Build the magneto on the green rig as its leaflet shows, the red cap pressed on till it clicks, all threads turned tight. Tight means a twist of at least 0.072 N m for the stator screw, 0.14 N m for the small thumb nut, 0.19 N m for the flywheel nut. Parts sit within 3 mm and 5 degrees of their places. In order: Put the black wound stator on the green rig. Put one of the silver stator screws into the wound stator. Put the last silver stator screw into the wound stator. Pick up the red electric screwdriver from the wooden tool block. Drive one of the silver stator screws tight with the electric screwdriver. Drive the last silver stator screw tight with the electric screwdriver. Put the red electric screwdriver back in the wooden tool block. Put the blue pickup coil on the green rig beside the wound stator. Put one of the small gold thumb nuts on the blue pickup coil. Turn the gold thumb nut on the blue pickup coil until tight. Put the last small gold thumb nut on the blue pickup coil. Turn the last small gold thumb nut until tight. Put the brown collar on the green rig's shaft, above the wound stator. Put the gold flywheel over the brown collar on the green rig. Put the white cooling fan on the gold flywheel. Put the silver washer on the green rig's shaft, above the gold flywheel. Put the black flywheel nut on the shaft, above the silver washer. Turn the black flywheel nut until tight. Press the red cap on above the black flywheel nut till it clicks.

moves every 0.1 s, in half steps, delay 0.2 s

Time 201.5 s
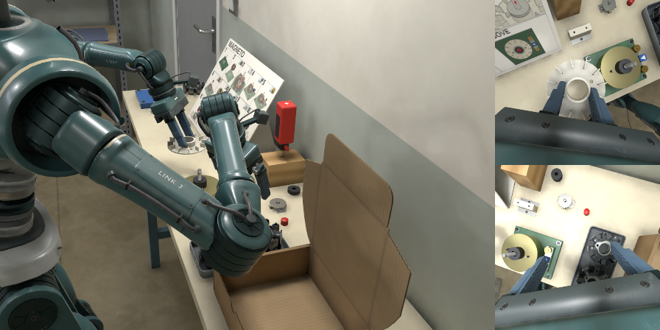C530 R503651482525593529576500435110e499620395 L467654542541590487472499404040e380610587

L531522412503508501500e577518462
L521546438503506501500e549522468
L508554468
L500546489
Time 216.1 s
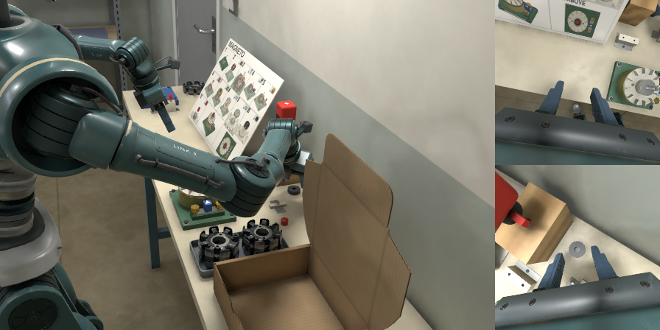C530 R535677529522587545590500456047e502620432 L454650555535593513533500406047e371608589

R502520505
hold
hold
R500500500500500500474
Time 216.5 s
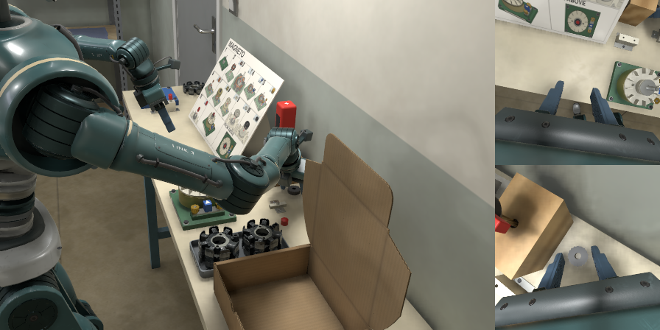C530 R536683532522587545590500456047e500623437 L454650555535593513533500406047e371608589

hold
hold
hold
hold
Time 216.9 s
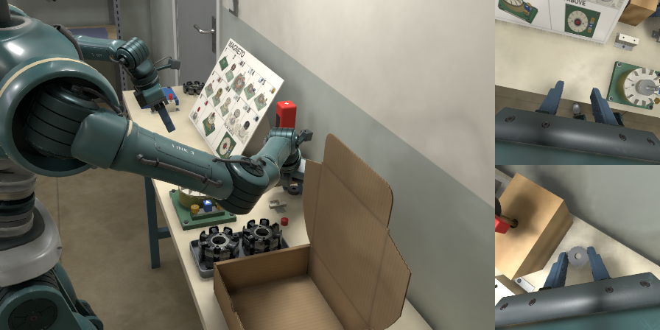C530 R536683532522587545590500456033e500623437 L454650555535593513533500406047e371608589

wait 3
R500482500
R496464495
R478456484
R456458474498498501500
